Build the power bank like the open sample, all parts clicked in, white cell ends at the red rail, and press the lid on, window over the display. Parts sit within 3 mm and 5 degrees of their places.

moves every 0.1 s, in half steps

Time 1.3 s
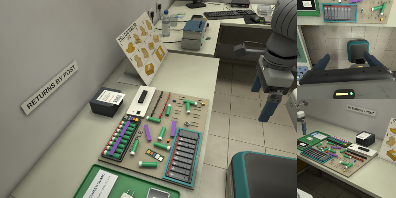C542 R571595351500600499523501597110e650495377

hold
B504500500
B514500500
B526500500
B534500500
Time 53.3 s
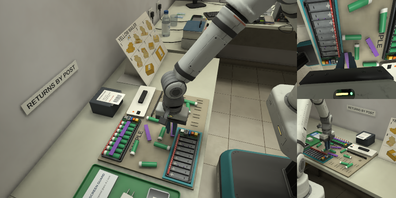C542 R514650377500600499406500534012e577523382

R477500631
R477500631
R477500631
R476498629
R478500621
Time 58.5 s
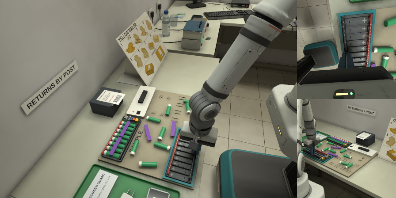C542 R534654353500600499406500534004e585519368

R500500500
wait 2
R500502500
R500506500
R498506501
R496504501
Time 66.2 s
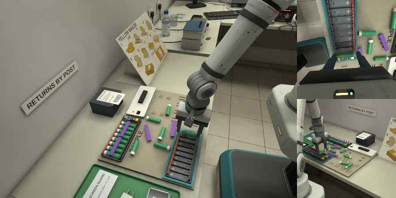C542 R530647370492600503406491534064e589514377

R503514503
R500514500
R498510501
R499506498
R500502500
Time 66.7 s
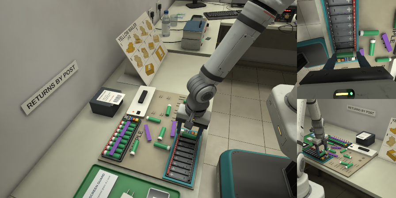C542 R530651370492600503406491534064e587515377

hold
hold
R500504500
R502510499
R504510499
R506508498
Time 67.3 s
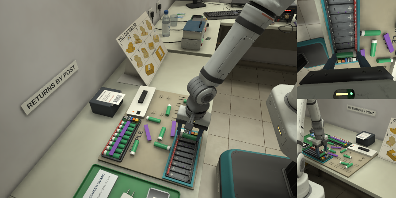C542 R530652370492600503406491534064e586516377

R503510497499500496500
R499514498496500493500
R500514500494500489500
R501510502496500489500
R500506500498500492500
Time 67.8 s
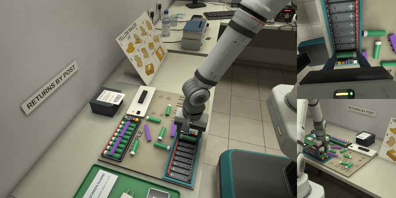C542 R530655370499600500406499534064e583519377

R500504500499500496510
R500500500500500500505
hold
hold
hold
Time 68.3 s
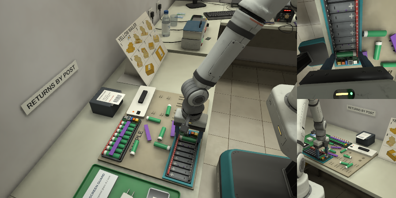C542 R530656370499600500406500534074e582519377

hold
hold
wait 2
R500496500
R500492500500500500481
R500492500
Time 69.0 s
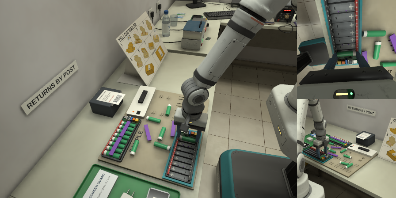C542 R530655370499600500406500534055e582519377

hold
hold
hold
R500508500
R500514500
R500516500
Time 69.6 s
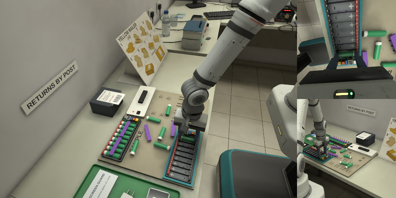C542 R530656370499600500406500534050e582519377

R500516500
R500518500
hold
hold
R503502501
R503488501
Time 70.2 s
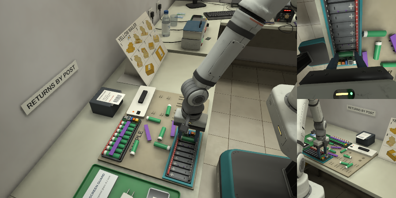C542 R530655370500600500406500534050e582519377

R501482502500502500500
R499478504500506500500
R492482520500520500500
R485484538500538500523
R480488561500560500500
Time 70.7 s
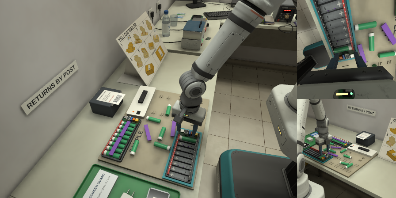C542 R529651376500600499415500552050e584517380

R472494576500576500500
R469500586500584500500
R469500588500588500500
R469500586502588499500
R469498586502586499500
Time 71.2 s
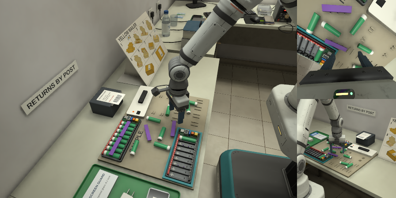C542 R521650398500600500475500597073e581520391

R473500580500580500500
R476500571501572502500
R482500550500552500500
R488500533502534499500
R493500517502518499500
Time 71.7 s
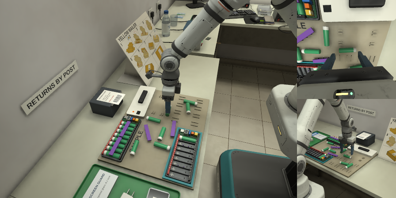C542 R516650412500600500524500597073e578523400

hold
hold
R500500500
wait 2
R500508500
R499518503
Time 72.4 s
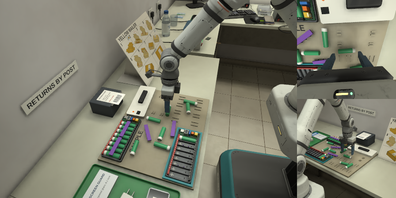C542 R516651412500600500525500597073e578524400

R499528503
R498530501
R500522500
R500514500
hold
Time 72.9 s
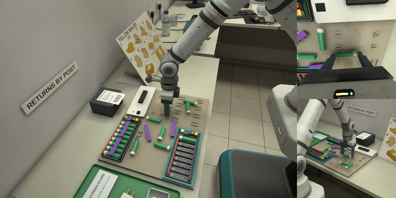C542 R515657413500600500525500597073e574527401

R500502500501500502482
hold
hold
hold
hold
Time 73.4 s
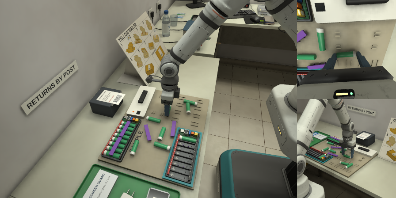C542 R515657413499600500525500597064e574527401

hold
R500498500
R500490500
R501480497
R504468492500494500500
R507462481500482500500
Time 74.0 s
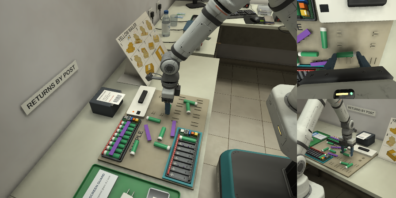C542 R516653412499600500522500598064e576525400

R513460456502458499500
R521468428504436499500
R527480407506418500500
R528492398504410501500
R530498396504408501500
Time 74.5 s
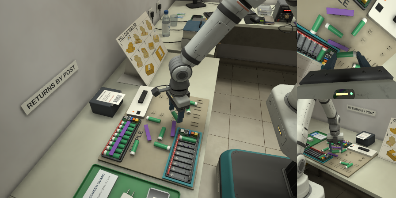C542 R521647391498600504458496591064e583518389

R528500397505408503500
R527500401503412503500
R525498408501418504500
R520500426501434502500
R514502447501452502500
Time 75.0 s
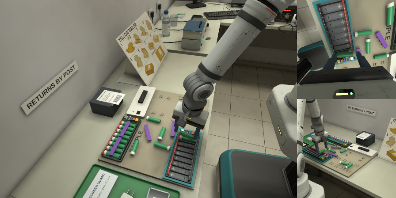C542 R527647368492600503409491541064e588515376

R508504472501474502500
R505508488500490500500
R501512497500498500500
R500514500
R500512500
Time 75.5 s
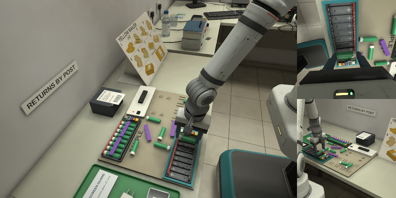C542 R528650365491600503406491534064e587516374

hold
R500502500
hold
R500500500
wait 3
R500504500
R500508500
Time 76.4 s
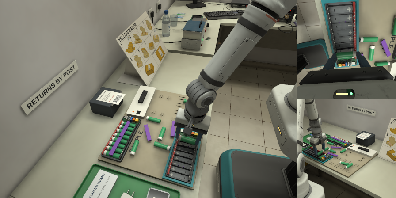C542 R528651365491600503406491534064e586516374

R502510499
R504508499
R504510499497500497500
R502512499495500491500
R500512500496498489500
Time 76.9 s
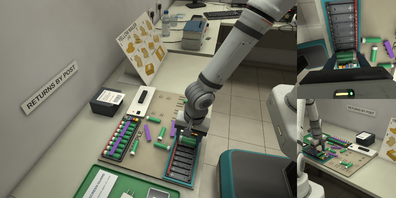C542 R529654365494600501406494534064e584518374

R498512501496500489500
R498506501498500492500
R501504502499500496510
R500500500500500500505
hold
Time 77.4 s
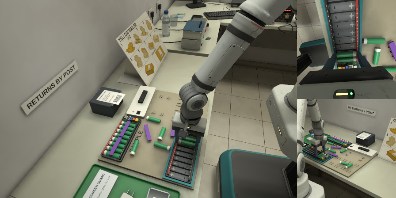C542 R528656365500600499406500534065e581520375

hold
hold
R500496500
R500492500500500500481
R502492499
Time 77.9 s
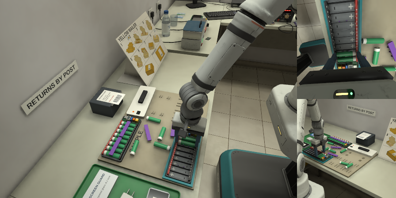C542 R528655365500600500406500534060e582520375

hold
hold
hold
R500508500
R500514500
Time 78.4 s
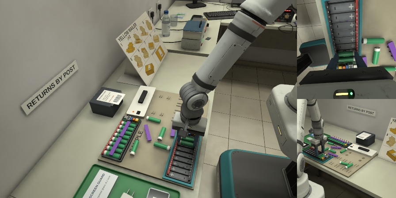C542 R528655365500600500406500534050e582520375

R500516500
R500516500
hold
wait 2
R500502500
R500488500
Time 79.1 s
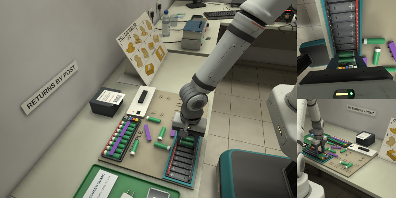C542 R528656365499600499406500534050e581520374

R498480501
R496480501500504500500
R477484499500520500500
R453486498500540500500
R428490498500562500500
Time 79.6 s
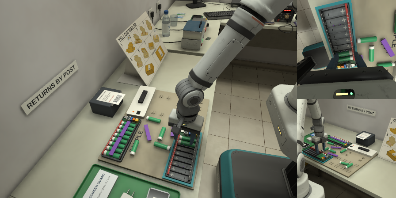C542 R524651365500600500412500547050e582520375

R408496496500578500523
R396498496500586500500
R394500496500588500500
R394500496501590502500
R398500495501588502500
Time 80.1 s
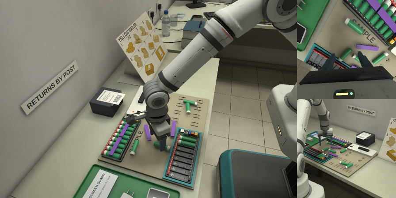C542 R498651364500600500468501595073e569533375

R404498495501582502500
R417498497501572502500
R439500499501554502500
R460500498500536500500
R479498499498518501500
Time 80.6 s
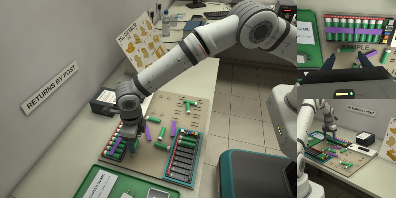C542 R479651363500600500521500598073e560548374

R491500499499508503500
hold
hold
hold
hold
hold
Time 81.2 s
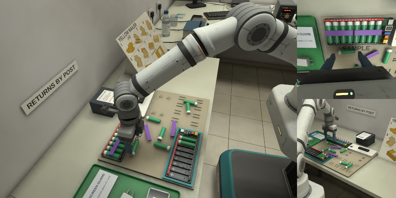C542 R477651363499600499527501596073e560549374

R501508502
R503518501
R503528501
R503528501
R501522502
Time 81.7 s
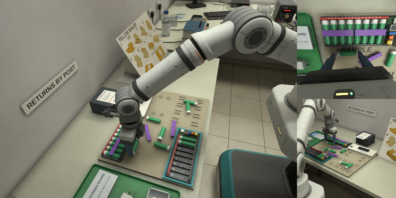C542 R478656364499600499527501596073e559551374

R500514500
hold
R500502500500498500482
R500498500
hold
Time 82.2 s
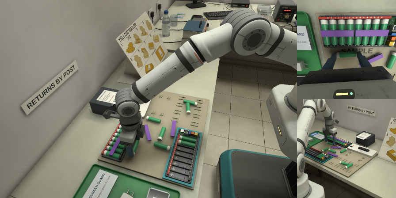C542 R478657364499600499526501597065e558552374

hold
hold
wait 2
R500492500
R502482499500502500500
R508468499500508500500
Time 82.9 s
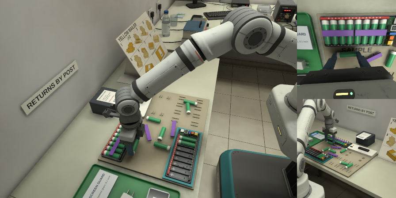C542 R478656363499600499527501596064e559551374

R521458500500520500500
R549458497498546501500
R575466493496572501500
R594480493494590502500
R603490492495600504500
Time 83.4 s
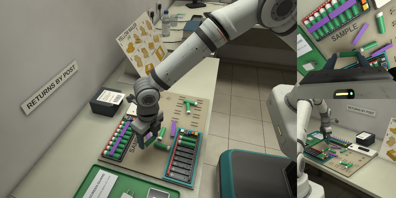C542 R495647362497600497575504567064e568534375

R607498493497604503500
R606498491499604504500
R601500495499600504500
R593500495499592504500
R575500497499574503500
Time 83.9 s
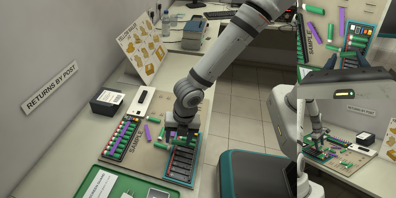C542 R521647360491600501599509485064e584519373

R554502497501554502500
R529506499500532500500
R513510500500514500500
R504512501
R500514500
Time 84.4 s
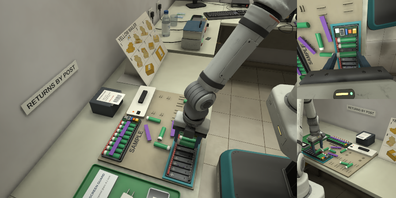C542 R526649360491600503594509466064e587516372

R500510500
R500506500
R500502500
hold
hold
R500504500
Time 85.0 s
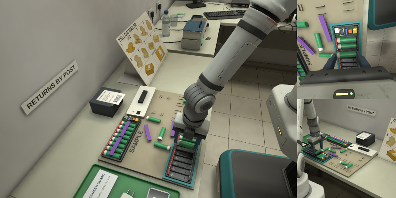C542 R526651360491600503594509466064e585517371

R502510499
R504512499
R506510498
R504508499499500496500
R499510498496500493500
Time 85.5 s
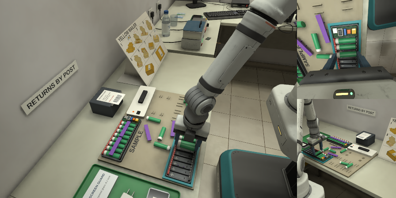C542 R527653360492600502594508466064e584519371

R498512501496500489500
R498512501496500489500
R498508501498500492500
R498504501499500496510
R501500502500500500505
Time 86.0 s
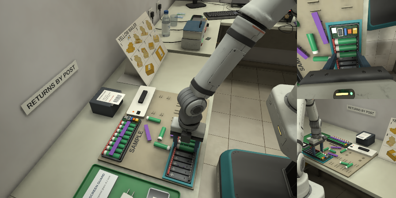C542 R526656360500600500594500466064e580522372

hold
hold
hold
R499494498
R500490500500500500481
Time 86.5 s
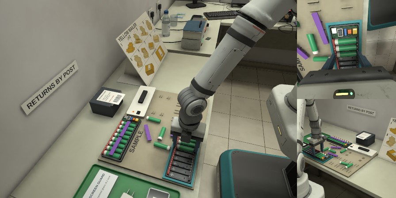C542 R526655360499600500594500466069e581521372

R500492500
hold
hold
hold
R500506500
R500514500
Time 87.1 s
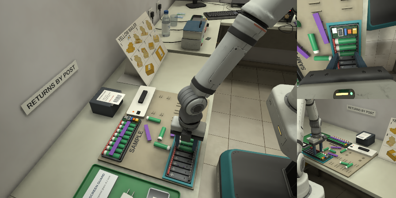C542 R526655360499600500594501466050e581521372

R500518500
R500516500
hold
R500518500500500500500
hold
hold
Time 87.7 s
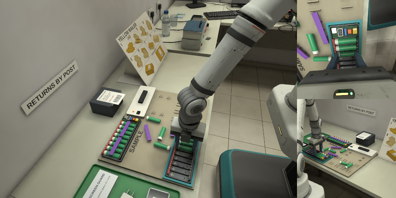C542 R526656360499600499594500466050e580522372

R500502500
R500488500
R500480500
R497478505
R485482524
